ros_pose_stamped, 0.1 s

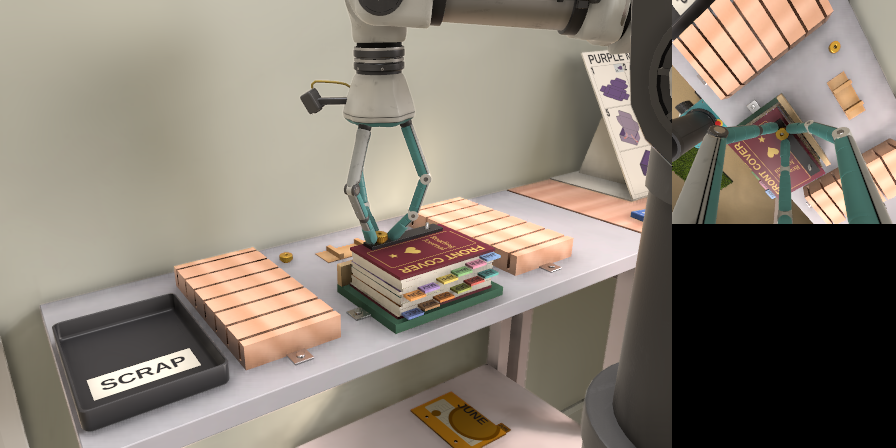R 492 -149 865, 0 0 -100, 43 -90 0, 18, tips 0 -17 198, 10 5 197, -14 11 199. Base. Camera -93 255 1144, 81 -47 -35, -51 -86 -2
pose: {position: {x: 0.4919, y: -0.1491, z: 0.8654}, orientation: {x: -0.976, y: -0.219, z: 0.001, w: 0.002}}
gripper: {position: 0.0178}
thumb: {thumb_x: 0.0000, thumb_y: -0.0167, thumb_z: 0.1978}
index: {index_x: 0.0102, index_y: 0.0048, index_z: 0.1971}
middle: {middle_x: -0.0144, middle_y: 0.0107, middle_z: 0.1995}
base: {forward: 0.0000, left: 0.0000, turn_left: 0.000}

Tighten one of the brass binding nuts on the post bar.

pose: {position: {x: 0.4917, y: -0.1494, z: 0.8650}, orientation: {x: -0.889, y: -0.457, z: 0.002, w: 0.002}}
gripper: {position: 0.0022}
thumb: {thumb_x: 0.0000, thumb_y: -0.0147, thumb_z: 0.1977}
index: {index_x: 0.0057, index_y: 0.0000, index_z: 0.1951}
middle: {middle_x: -0.0140, middle_y: 0.0107, middle_z: 0.1996}
base: {forward: 0.0001, left: 0.0000, turn_left: 0.000}
